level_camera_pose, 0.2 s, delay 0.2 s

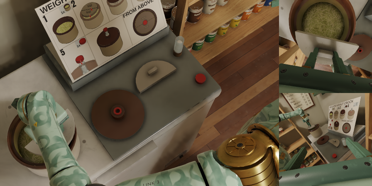R 449 955 693, -97 21 -14, -10 19 98, 110. L -233 1061 348, 1 100 1, 68 -1 73, 40. Base. Camera 2133, 1 91 41, 100 -2 0
R612739423403521486490519598110 L442765337501600501568499573040 B500500500

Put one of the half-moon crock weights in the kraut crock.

L435767334500600501581500559030
